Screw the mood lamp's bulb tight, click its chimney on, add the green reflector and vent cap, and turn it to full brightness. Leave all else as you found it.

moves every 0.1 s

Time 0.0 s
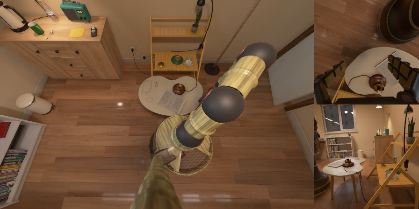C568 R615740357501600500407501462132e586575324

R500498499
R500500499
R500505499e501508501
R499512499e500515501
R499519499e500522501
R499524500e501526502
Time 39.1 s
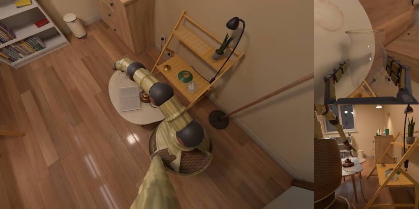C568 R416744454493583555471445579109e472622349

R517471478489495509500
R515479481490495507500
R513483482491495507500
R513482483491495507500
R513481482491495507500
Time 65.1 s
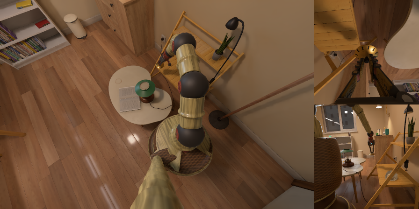C568 R507729460473589538421503439016e530592360

R474452454499474500500
R473453453499474500500
R473455452499474500500
R473457450498475500500
R472460448498476500500
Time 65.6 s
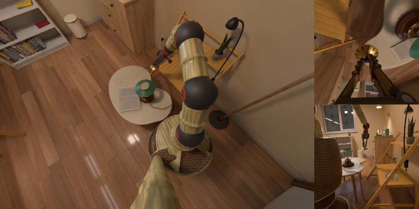C568 R494706436461589523454503411016e528571346

R471463447499476500500
R470467445499477500500
R471469444499478500500
R471472442499479500500
R473477442499482501500
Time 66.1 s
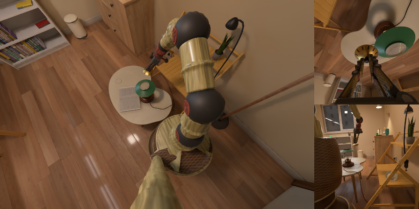C568 R480691409456590507491503400016e524556330

R478484446499485501500
R485490454499489500500
R492497464
R497500476
R499501488
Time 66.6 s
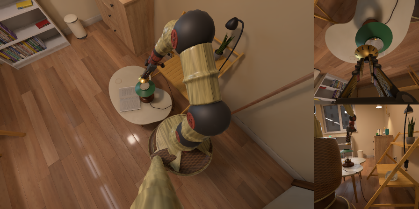C568 R473687389456590499506502400016e522549319

R500499496
hold
hold
hold
hold
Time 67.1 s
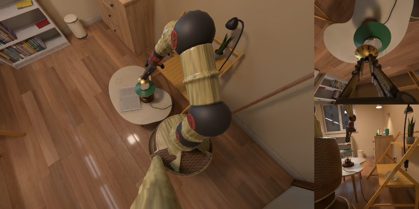C568 R473687388456590499506502400016e522549318

R501498500
hold
R502498500
hold
hold
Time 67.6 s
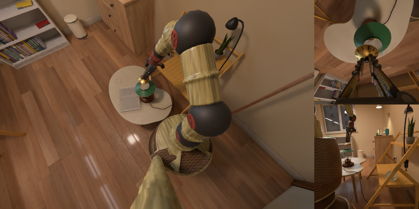C568 R473687388456590499506502400016e522549318

hold
R500499500
hold
hold
hold
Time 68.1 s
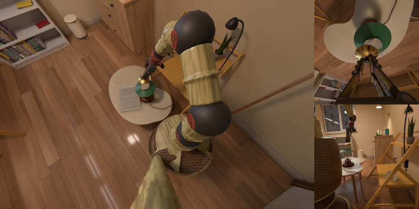C568 R473687388456590499506502400016e522549319

R502500489499501501500e501504494
R502504481498503501500
R502509479498504500500
R501508487499503500500
R501512493
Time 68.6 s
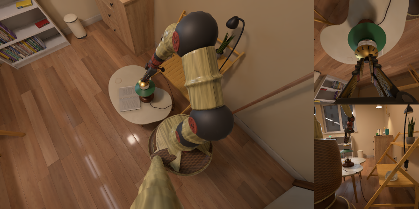C568 R473689381455589499502500400016e523548316

R501511498
R501510500
R501509499
R501505499
hold
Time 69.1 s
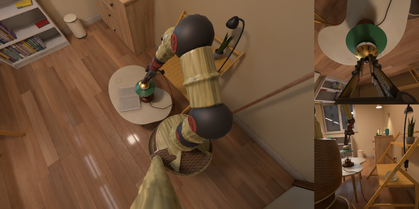C568 R473693381455589499502500400016e522551318

hold
R501503499500500500514
hold
hold
hold
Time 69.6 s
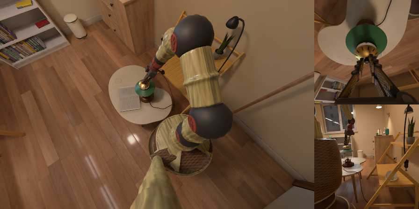C568 R473694381455589499502499400021e522551318

hold
hold
R504492496
R509482492
R510477480499495498496
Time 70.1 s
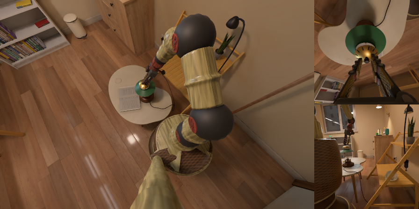C568 R475692379455589499501499400030e523549315

R506482462496487494500
R499493450492477490500
R494503447489468487500
R491511451488463485500
R489516457487461484500
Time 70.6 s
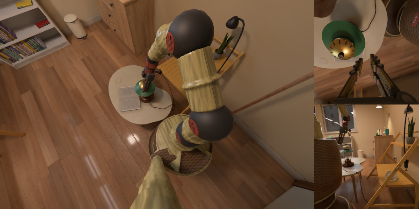C568 R474690358477593473540484410026e516546313

R487519465487461484500
R485523473488461484500
R482525481488462484500
R481527487488462484500
R481528493488462485500
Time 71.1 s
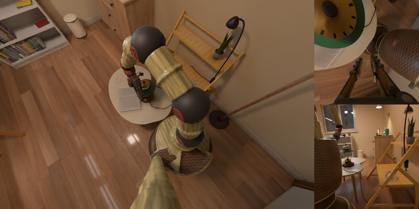C568 R466702346529584455577451459026e489563324

R481528498488462485500
R481527502488462485500
R480528505489462485500
R480528507489462486500
R480528509489462485500
